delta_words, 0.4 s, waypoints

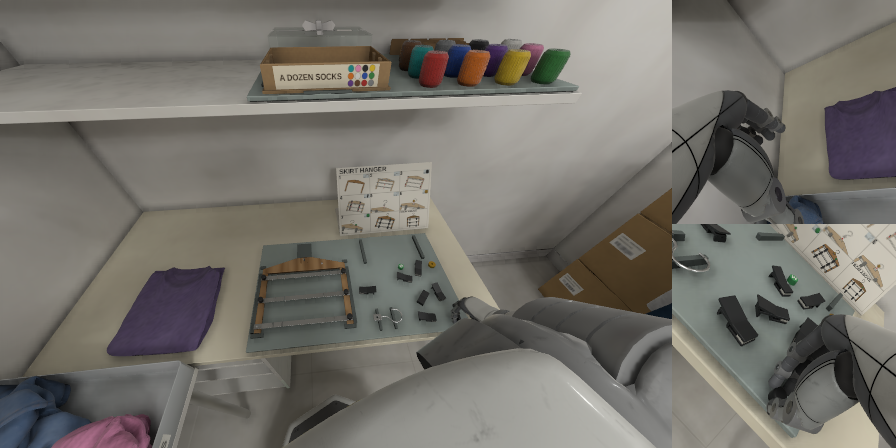R 404 745 279, 0 100 0, -35 0 94, 10, tips 16 36 134, 26 61 135, 7 63 135, -11 44 70. L -607 364 94, 0 100 0, 48 0 -88, 104, tips 9 10 133, 25 -112 135, 6 -113 135, -11 -113 131. Base. Head -29 46. Camera 1535, 0 72 70, 100 0 0

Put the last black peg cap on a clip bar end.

R right 1 up 4 away 1 tipaway 0 close 10t502515495i498492497m499493497r500500496 L right 0 tipaway 0 B500500500
